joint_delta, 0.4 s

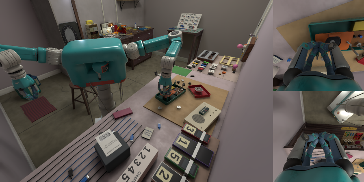R joints 106 90 -84 124 113 -88 -33, 367 -319 177, 0 1 -100, 3 100 1, 5, tips 0 -9 124, 9 0 124, 0 9 123, -9 0 123. L joints 65 103 -64 123 -80 77 -164, 357 429 74, 1 0 -100, -93 36 -1, 3, tips 0 8 122, 9 0 123, 0 -9 123, -9 0 123. Torso joints 337. Base. Camera 984 138 598, -79 13 -60, 18 98 -2

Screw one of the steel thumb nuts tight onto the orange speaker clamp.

R501497500498500499501499t500500500i500500500m500500499r500500500 L491496494498491493469511t500507501i506500501m500493501r494500501 B500500500
